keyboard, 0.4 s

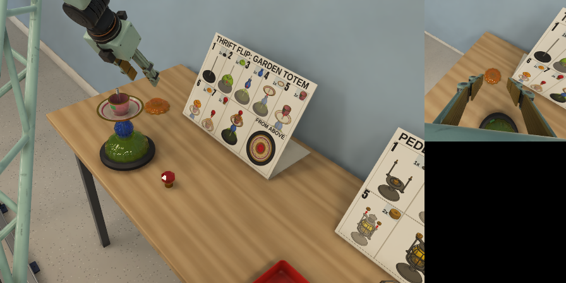R -218 636 1091, 24 85 46, 89 -1 -45, 75. Base. Camera 807, 1 64 77, 100 -1 0

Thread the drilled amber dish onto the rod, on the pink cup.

> d17 f58 w46 i1 q2
